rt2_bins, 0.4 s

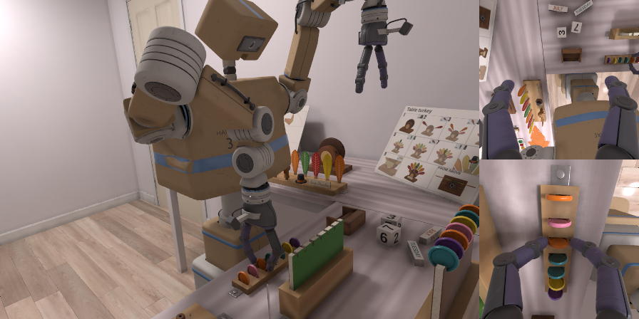R 293 -201 32, 0 0 -100, -100 0 0, 31, tips 0 -24 146, 0 23 147. L 371 173 384, 0 0 -100, 0 -100 0, 126, tips 0 75 146, 0 -74 147. Base. Camera 718 -642 424, -71 66 -25, 70 71 -8

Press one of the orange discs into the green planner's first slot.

0 128 128 127 128 128 128 228 128 131 127 128 123 127 128 128 128 128 128 128 0 128 128 128 128 128 128 128 128 128
